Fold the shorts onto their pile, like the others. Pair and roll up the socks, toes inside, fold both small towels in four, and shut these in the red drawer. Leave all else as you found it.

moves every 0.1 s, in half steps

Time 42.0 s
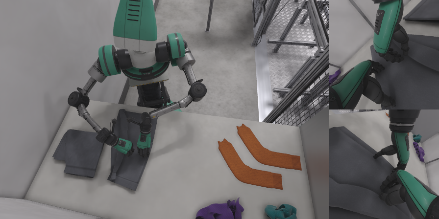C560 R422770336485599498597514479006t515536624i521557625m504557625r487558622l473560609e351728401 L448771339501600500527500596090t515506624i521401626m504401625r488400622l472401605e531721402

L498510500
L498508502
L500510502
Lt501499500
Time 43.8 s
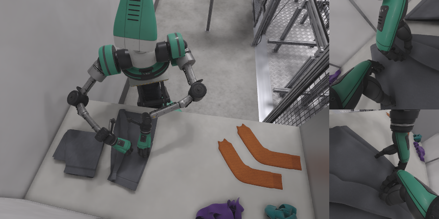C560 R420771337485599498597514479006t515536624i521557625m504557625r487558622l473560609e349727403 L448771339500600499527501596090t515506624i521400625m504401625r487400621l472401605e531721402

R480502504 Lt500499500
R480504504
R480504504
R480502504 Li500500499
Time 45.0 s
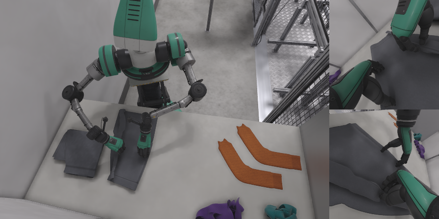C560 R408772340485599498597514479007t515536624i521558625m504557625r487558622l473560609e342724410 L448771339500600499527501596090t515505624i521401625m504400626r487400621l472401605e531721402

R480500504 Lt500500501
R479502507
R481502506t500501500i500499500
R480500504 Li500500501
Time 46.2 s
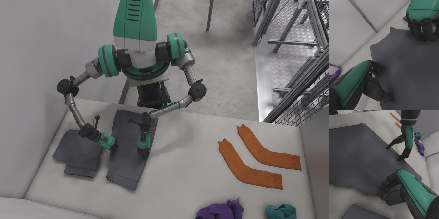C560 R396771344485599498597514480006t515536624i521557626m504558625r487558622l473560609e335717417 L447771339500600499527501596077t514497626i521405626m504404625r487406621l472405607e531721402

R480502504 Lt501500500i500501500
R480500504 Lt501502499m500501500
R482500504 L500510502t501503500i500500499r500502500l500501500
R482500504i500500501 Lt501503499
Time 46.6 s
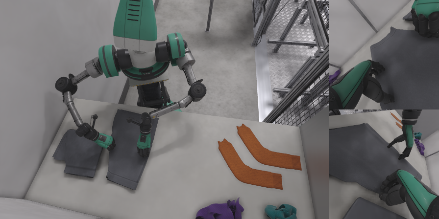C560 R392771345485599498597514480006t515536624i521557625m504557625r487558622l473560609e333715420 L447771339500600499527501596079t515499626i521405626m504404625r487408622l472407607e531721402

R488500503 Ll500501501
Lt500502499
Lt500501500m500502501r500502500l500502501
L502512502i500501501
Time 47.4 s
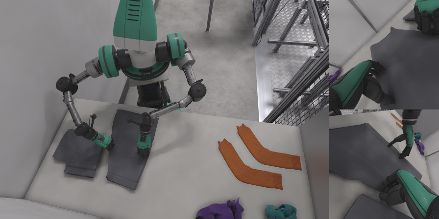C560 R390771346485599498597514480006t515536624i521557626m504557625r487558622l473560609e333717421 L447771339500600499527501596081t515501625i521405625m504405625r487410622l472409609e531721402

Re513548505
Re518554506
Re524562505
R500500498500500500500e530566506
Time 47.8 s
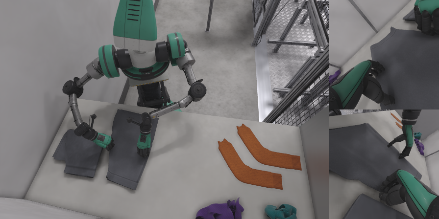C560 R390771346485599498597514480006t515536624i521557626m504557625r487558622l473560609e337728422 L447771339500600499527501596081t515501625i521405625m504405625r487410622l472409609e531721402

Re536570504
Re543570501
Re549568499
Re536546498
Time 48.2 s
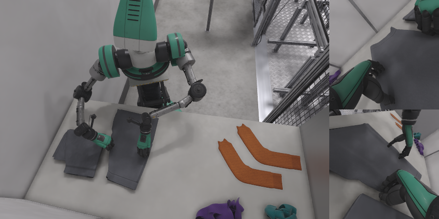C560 R390772346486599498597513479006t515536624i521557626m504557625r487558622l473560609e345742423 L447771339500600499527501596081t515501625i521405625m504405625r487410622l472409609e531721402

L501510504
hold
L501512504
R500500500
R500498500t500498500i500503500m500503500r500503500l500503500
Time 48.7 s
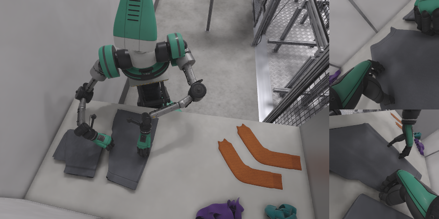C560 R390771346485599498597514480006t515536624i521557626m504557625r487558622l473560609e347744423 L447771339500600499527501596081t515501625i521405625m504405625r487411622l472409609e531721402

R500490500501506496500t500492500i500509500m500508500r500508500l500507500
R498478502502512491500t500487500i500514500m500514500r500512500l500509500
R499468504501518485500t500483500i500517500m500515500r500515500l500514500
R499460504500524484500t500482500i500517500m500516500r500517500l500514500
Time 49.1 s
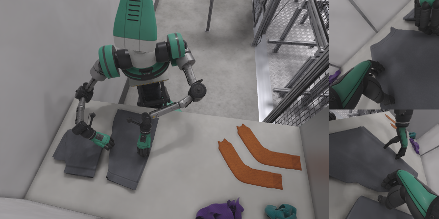C560 R391767346491600499596508472031t515525624i521571626m504571625r487570622l472570610e347745424 L447771339500600499527501596081t515501625i521405625m504405625r487411622l472409609e531721402

R501470504500528484500t500477499i500517499m500518500r501514500l500520499
R501482506501530487500t500480499i500517499m500519500r500516500l500519498
R504494507501532494500t500485500i500515500m500515500r500516500l500515496
R506498507500534498500i500509500m500509500
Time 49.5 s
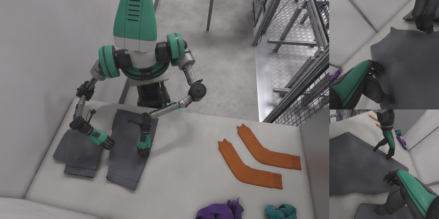C560 R391763348500600500588500453078t515500624i521593625m504593625r487591622l472594608e346747429 L447771339500600499527501596081t515501625i521405625m504405625r487411622l472409609e531721402

R508500506500534500500
R508500506502534500500
R508500506500534500500
R510500506500532500500e511516520
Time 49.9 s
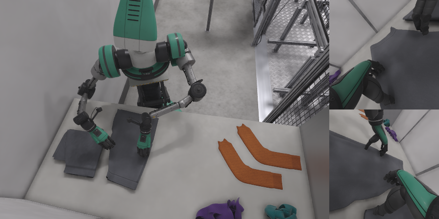C560 R393763349500600500574500432084t515497624i521596625m504596625r487596622l473593608e347749435 L447771339500600499527501596081t515501625i521405625m504405625r487411622l472409609e531721402

R510500508500532500500
R510500508500534500500
R510500508500534500500
R512500506500534500500
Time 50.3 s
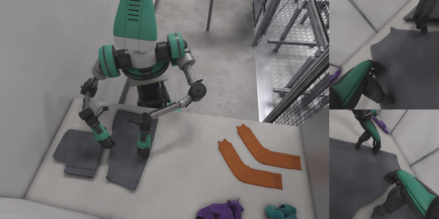C560 R395763351500600500555499417084t515497624i521596625m504596625r487596622l473593608e349752438 L447771339500600499527501596081t515501625i521405625m504404625r487411622l472409609e531721402

R512500506502534502500
R512500506502534502500
R512500506500532500500
R512500506500532500500
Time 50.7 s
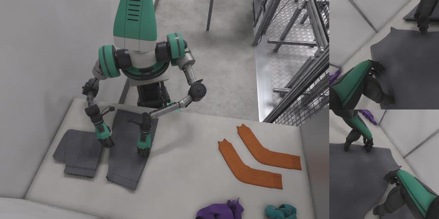C560 R397763352500600500533500406084t515497624i521596625m504596625r487596622l473593608e351754439 L447771339500600499527501596081t515501625i521405625m504405625r487411622l472409609e531721402

R512502506500534500500
R509500504500534500500
R509504504500534500500
R511506504502532502500
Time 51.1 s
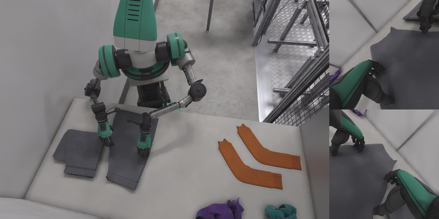C560 R399763353501600500509500400084t515497624i521596625m504596625r487596622l473593608e354756439 L447771339500600499527501596081t515501625i521405625m504405625r487411622l472409609e531721402

R509516502502530502500
R507524503500526500500
R507526503500520500500
R504518501500514500500
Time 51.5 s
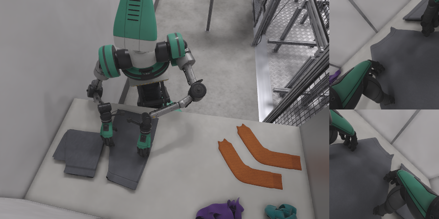C560 R401767354500600500490500400084t515497624i521596625m504596625r487596622l473593608e357758438 L447771339500600499527501596081t515501625i521405625m504405625r487411622l472409609e531721402

R502510500
hold
hold
hold
R500502498
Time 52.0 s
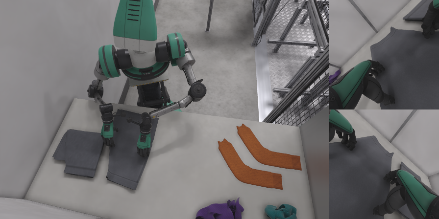C560 R401769354500600500487500401084t515497624i521596625m504596625r487596622l473593608e358759439 L447771339500600499527501596081t515501625i521405625m504405625r487411622l472409609e531721402

R500504498
R500506500
R500508500
R500508498
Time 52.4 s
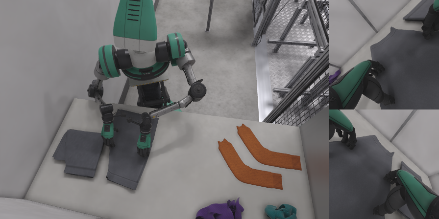C560 R401770354500600500487500401084t515497624i521596625m504596625r487596622l473593608e358759439 L447771339500600499527501596081t515501625i521405625m504405625r487411622l472409609e531721402

R500508498
R500508500
R500508500
R502508500
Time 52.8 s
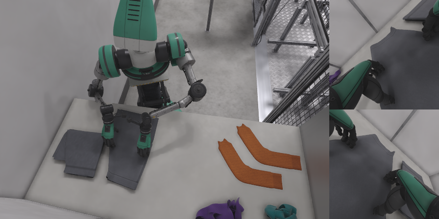C560 R401772354500600500487500401084t515497624i521596625m504596625r487596622l473593608e358759440 L447771339500600499527501596081t515501625i521405625m504405625r487411622l472409609e531721402

R502508500
R500508500
R500510498
Rt501501500
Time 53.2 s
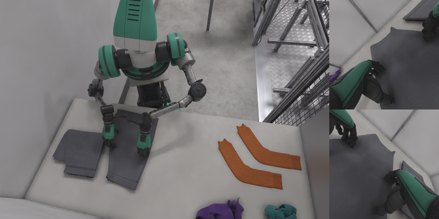C560 R401773354500600499487499401085t514496624i521596625m504596625r487596622l473593608e358759441 L447771339500600499527501596081t515501625i521405625m504404625r487411622l472409609e531721402

R500508500
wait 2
Rt501504500i500496500m500496500r500498500l499496501 Lt501497500i500502501m500503500
Rt501506500i500494500m500494500r500496500l499494502 L502510502t501484500i500509501m500506500
Ri500494500l499494501 Lt502469499i499517501m500510500
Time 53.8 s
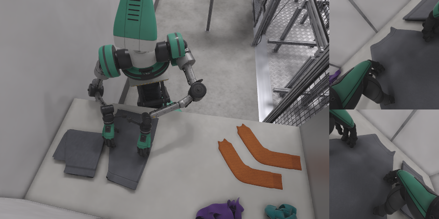C560 R401773354500600499487499401081t515498624i521594625m504595624r487595622l473587610e358759441 L447771339500600499527501596077t515498625i521406626m504405625r487411622l472409609e531721402

Rt500507501i500494501m500494501r500496500l500499499 Lt502459495i499522500m500513500r500501500
Rt500507501i500493501m500494501r500496500l500501499 Lt503464492i499522498m500514499r500505500l500504501
Rt500507500i500494500r500496500l499503498 Lt503469488i500526495m500519498r500510500l500510501
Rm500495500r500496500l499503498 Lt502479489i500525493m500520497r500514500l500514500
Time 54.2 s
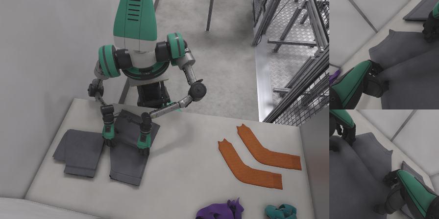C560 R401772354500600499487499401071t515503624i521588626m504589625r488590622l474582611e358759441 L447771339500600499527501596015t518456619i520429625m504424624r487416622l472414610e531721402

Rt500505500i500496500m500495500r500496500l499504498 Lt501487494i500521495m500516498r500516500l500516500
Rt500506500i500495500m500495500r500496500l499508498 Lt501489495i500517495m500511498r500515500l500514499
Rt500507500i500494500m500495500r500495500 Lt501487494i500517495m500509498r500512500l500511500
Rm500495500r500495500 L500510500t501485493i499518494m500510498r500508500l500507500
